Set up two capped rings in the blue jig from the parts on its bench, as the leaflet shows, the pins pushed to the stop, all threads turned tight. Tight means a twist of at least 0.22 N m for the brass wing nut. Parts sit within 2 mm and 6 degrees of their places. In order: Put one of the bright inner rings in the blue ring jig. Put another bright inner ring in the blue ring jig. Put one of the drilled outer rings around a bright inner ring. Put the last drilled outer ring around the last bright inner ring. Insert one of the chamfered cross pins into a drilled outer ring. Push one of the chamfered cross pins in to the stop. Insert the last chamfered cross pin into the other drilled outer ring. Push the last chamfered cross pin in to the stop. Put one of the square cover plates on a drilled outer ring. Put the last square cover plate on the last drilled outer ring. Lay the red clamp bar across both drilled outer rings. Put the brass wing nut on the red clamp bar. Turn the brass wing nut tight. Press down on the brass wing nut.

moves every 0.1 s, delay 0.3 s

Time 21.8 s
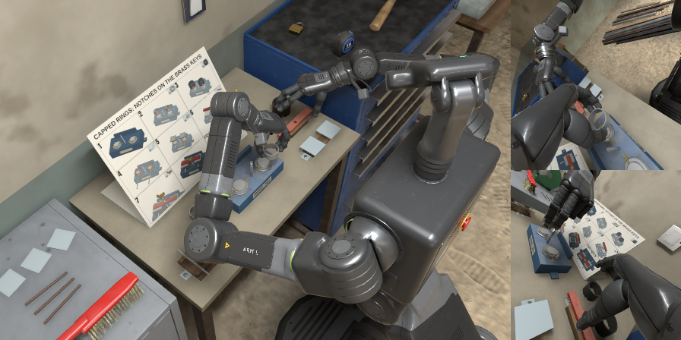C552 R536758510460591494410459487096t515488623i524605624m506606625r490540566l479539560e653725510 L514752470500600499415500448036t515478624i524428626m506427625r490458556l478458551e482737394

L494521495
L499514497
L500507499
hold
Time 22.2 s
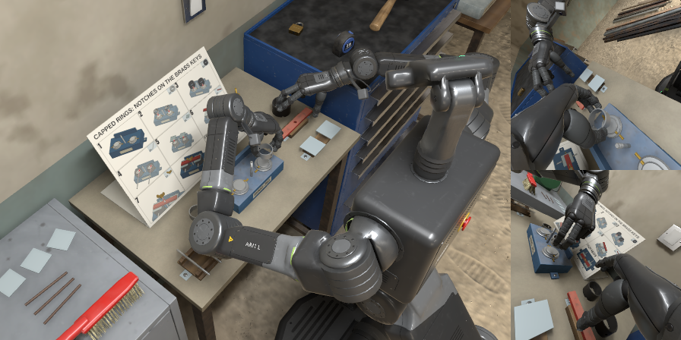C552 R536758509460591494410459487096t515488623i524605624m506606625r490540566l479539560e653725510 L510763474501600499414500449036t515478624i524428626m506427625r490458556l478458551e483740393

hold
hold
L500499498
hold
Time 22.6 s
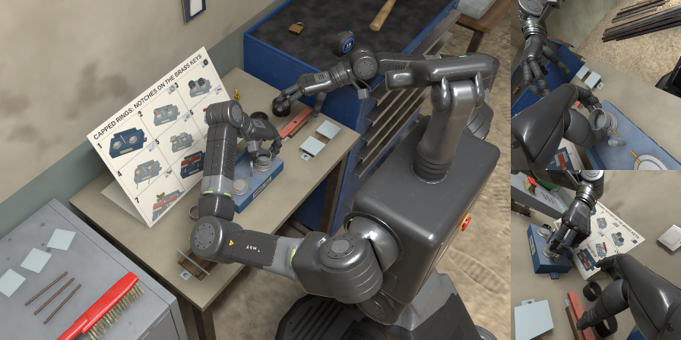C552 R536758510460591494410459487096t515488623i524605624m506606625r490540566l479539560e653725510 L510766474500600500414500449036t515478624i524428626m506427625r490458556l478458551e484741392

L500499497
hold
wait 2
L500502498
L500505498499500501500
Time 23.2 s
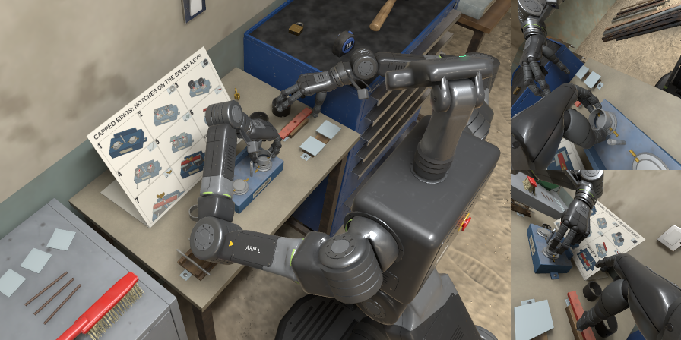C552 R536757510460591494410459487096t515488623i524605624m506606625r490540566l479539560e653725510 L510766474500600500414500449036t515478624i524428626m506427625r490458556l478458551e483742392

L500507498
L500506499
L500505499
L500504499
hold
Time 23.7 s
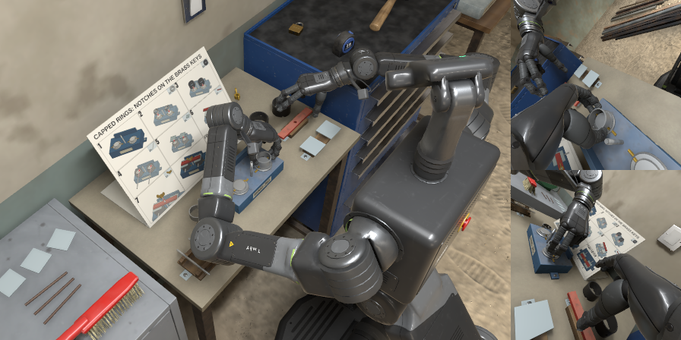C552 R536757510460591494410459487096t515488623i524605624m506606625r490540566l479539560e653725510 L510768474499600499414499449036t515478624i524428626m506427625r490458556l478458551e484742392

hold
hold
Lt501493499i499504499m500504499
Lt500499500i500500501m500501500
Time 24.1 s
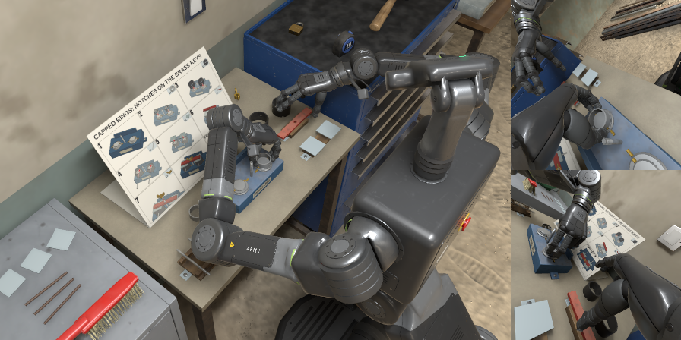C552 R536757510460591494410459487096t515488623i524605624m506606625r490540566l479539560e653725510 L510770474500600499414499449037t515479624i524428625m506427625r490458556l478458551e484743391

Lt500501500i500499500m500499500
Lt500501500i500498500m500498500
Lt500502500i500498500m500497500
Lt500502500i500497500m500497500
Lt500508500i500492500m500493500r500500503l501502502
L500499499t500507500m500495500r500501504l501502503
Lt500505500r500503505l500502505
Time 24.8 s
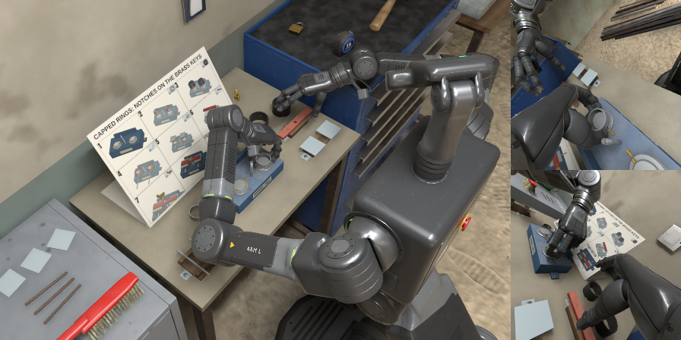C552 R536758510460591494410459487096t515488623i524605624m506606625r490540566l479539560e653725510 L510770474499600499414499449042t515482624i524425626m506423625r490458556l478458551e484743391

Lr500501506
hold
Lr500499503l501500502
Lr500500502
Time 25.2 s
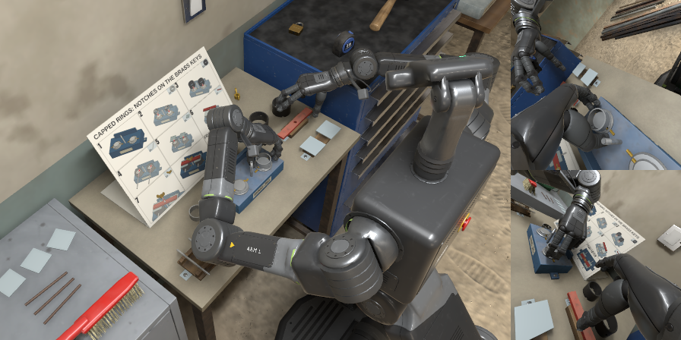C552 R536757510460591494410459487096t515488623i524605624m506606625r490540566l479539560e653725510 L510770474499600499414499449055t515488624i524418626m506419625r490460562l478461556e484743391

Ll501500502
Ll500500502
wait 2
L500489499500499500500t500501500i499499500m500498500
L501480500501498500500
L505474505502495500500
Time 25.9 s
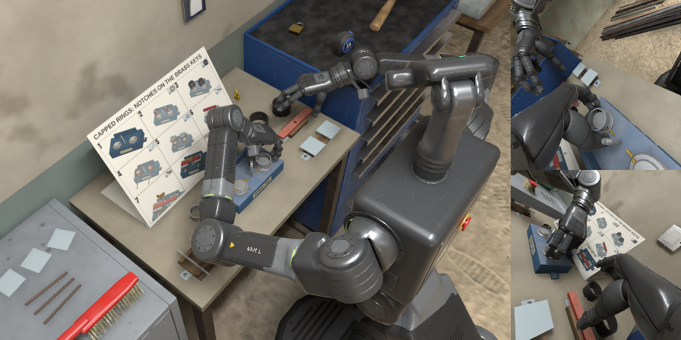C552 R536757510460591494410459487096t515488623i524605624m506606625r490540566l479539560e653725510 L510770474499600499414499449055t515488624i524418626m506419625r490460566l479461559e484743391

L510476510503490500500t500501500
L511475512504486500500
L508472509504483500500
L498469497505482501500
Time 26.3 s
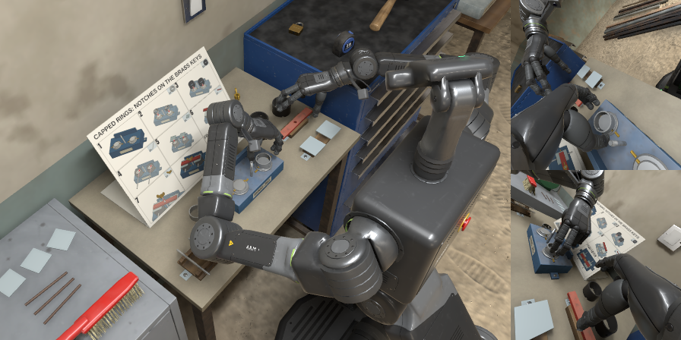C552 R536757510460591494410459487096t515488623i524605624m506606625r490540566l479539560e653725510 L511763475499600500417500445057t515489624i523417626m506417625r490460566l479461559e484740393

L487466486505481501500
L479467477505481501500
L476468474505481500500
L475475472505481500500
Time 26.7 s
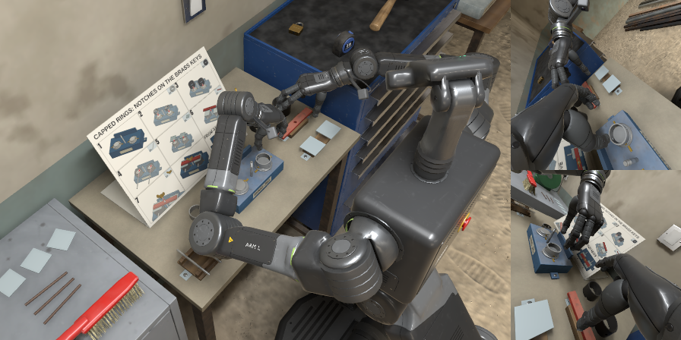C552 R536758510459591494410459487096t515488623i524605624m506606625r490540566l479539560e653725510 L513751478498600506432503426058t515490624i523417626m506417625r490460566l479461559e481738390

L475483472504482500500
L474496472504482501500
L472505471504481501500
L472517470504482501500
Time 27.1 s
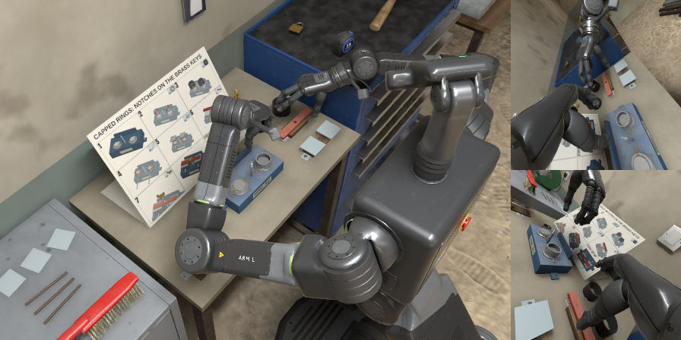C552 R536757509459591494410459486096t515488623i524605624m506606625r490540566l479539560e653725510 L503740468495599512454509411058t515490624i523417626m506417625r490460566l479461559e475737378

L471524470505482501500
L470530469505481501500
L470532469505481500500
L470534469504481500500
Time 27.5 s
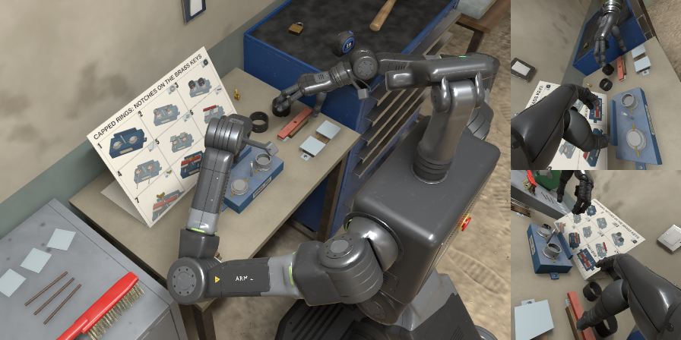C552 R536757510459591494410459487096t515488623i524605624m506606625r490540566l479539560e653725510 L491744457490598516478514403058t515490624i523417626m506417625r490460566l479461559e474743360

L471533470504482501500
L473531472504483501500
L475528474504484501500
L481522480503488501500
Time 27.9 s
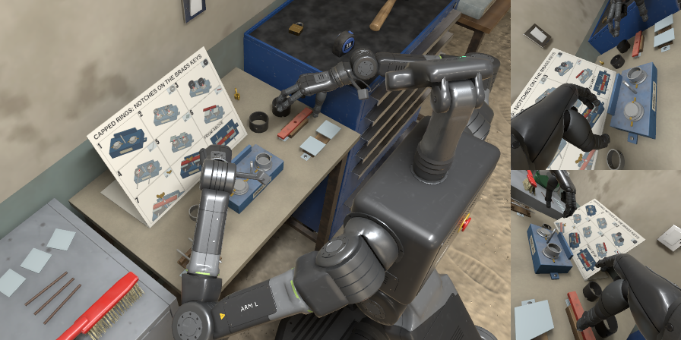C552 R536757509459591494410459487096t515488623i524605624m506606625r490540566l479539560e654725510 L479757445485597520505520402058t515490624i523417626m506417625r490460566l479461559e480749340

L487514487502492501500
L493507494501496500500
L497502497500498500500
hold
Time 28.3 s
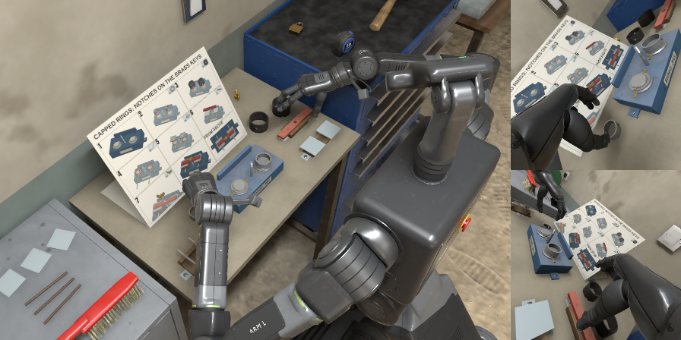C552 R536757509459591494410459486096t515488623i524605624m506606625r490540566l479539560e654725510 L470767436480596521523526406058t515490624i523417626m506417625r490460566l479461559e485751328

hold
L500500500
hold
hold
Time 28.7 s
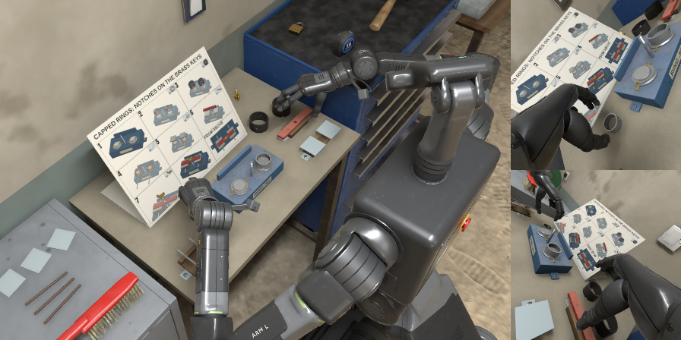C552 R536757509459591494410459486096t515488623i524605624m506606625r490540566l479539560e653725510 L468769435479596521526526407058t515490624i523417626m506417625r490460566l479461559e486751327

L499500501
hold
L500500501
hold
L500499500
hold
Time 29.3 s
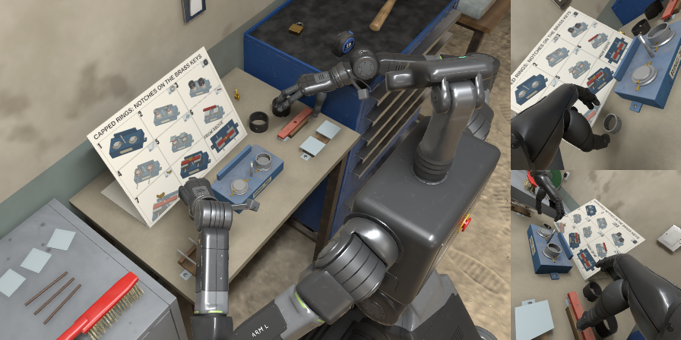C552 R536757509459591494410459486096t515488623i524605624m506606625r490540566l479539560e653725510 L468769435479596521526526407058t515490624i523417626m506417625r490460566l479461559e486752328

L499500500500498499500
L499501501499495498500
L498503502498492496500
L498504503497490495500
L497504503497489495500
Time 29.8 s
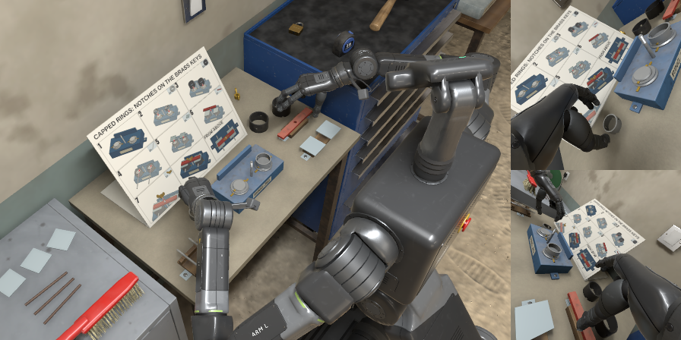C552 R536757509459591494410459486096t515488623i524605624m506606625r490540566l479539560e653725510 L468769435480596520529525408058t515490624i523417626m506417625r490460566l479461559e486752329

L497504503497489495500
L498504502497489495500
L498504502497489495500
L498504503497488494500
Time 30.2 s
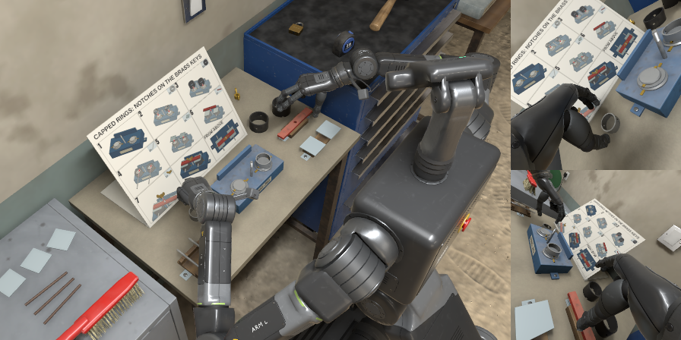C552 R536757509460591494410459487096t515488623i524605624m506606625r490540566l479539560e653725510 L467771437485598513544519412058t515490624i523417626m506417625r490460566l479461559e486756335

L497505503497488494500
L497505503497489495500
L497504502496489495500
L497504502496489495500
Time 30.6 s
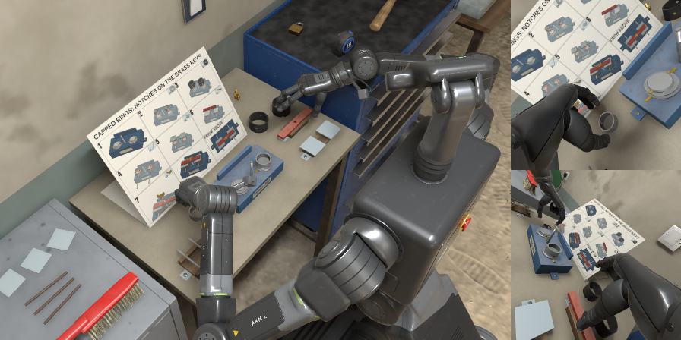C552 R536757509460591494410459486096t515488623i524605624m506606625r490540566l479539560e653725510 L467773438491599507559511420058t515490624i523417626m506417625r490460566l479461559e487758342

L498504502497489495500
L498507502498491496500
L498510501499494497500
L499514500
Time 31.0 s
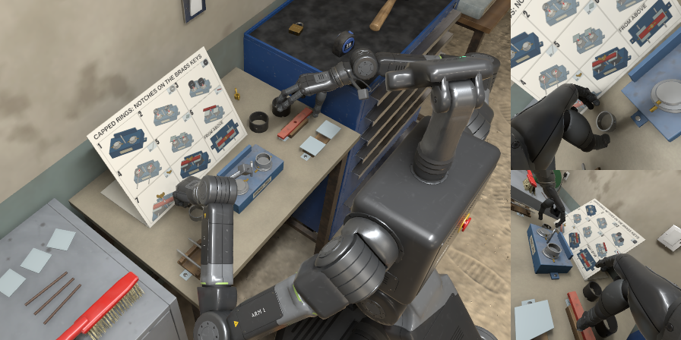C552 R536757509460591494410459487096t515488623i524605624m506606625r490540566l479539560e653725510 L466775439497600501571503429058t515490624i523417626m506417625r490460566l479461559e487760348

L500514499
L500511498
hold
L500501499
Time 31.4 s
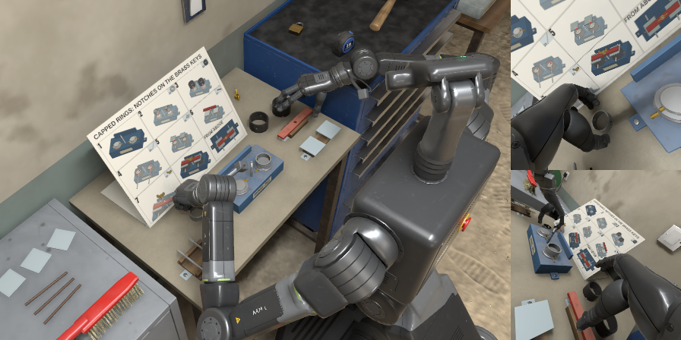C552 R536757509460591494410459487096t515488623i524605624m506606625r490540566l479539560e653725510 L466780439500600500575500433058t515490624i523417626m506417625r490460566l479461559e489761349

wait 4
L499499499
hold
hold
L500499499t500494500i500505500m500506500
Lt500488500i500510500m500511500
Lt500488500i500511500m500512500
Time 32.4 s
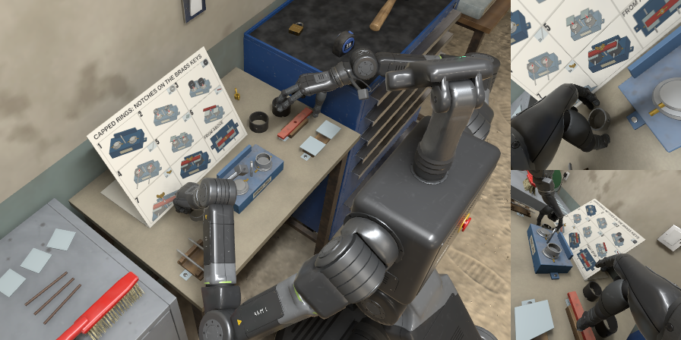C552 R536757509459591494410459487096t515488623i524605624m506606625r490540566l479539560e653725510 L466782439500600500574500433058t515490624i523417626m506417625r490460566l479461559e489762349

Lt500497500i500504500m500504500
Lt500496499i500502499m500502499
Lt501490498i500504499m500504498r500500497l500500498
Lt501486497i500506498m500506498l501500497
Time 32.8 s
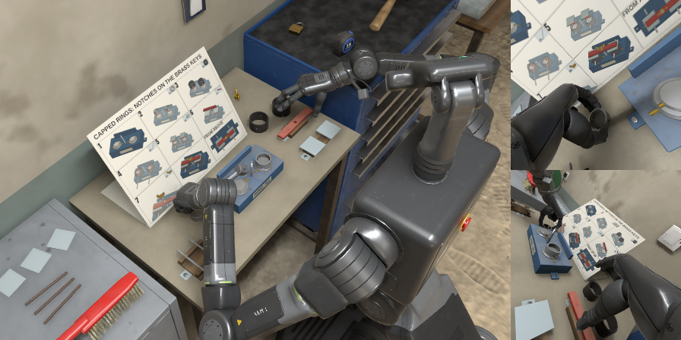C552 R536757509459591494410459487096t515488623i524605624m506606625r490540566l479539560e653725510 L466782439500600500574500433039t515481625i523427626m506427626r490460566l479461559e489762349

hold
Lt500487498i499508499m500507499r500500497l501499498
Ll500500498
Lr500500497l500500498
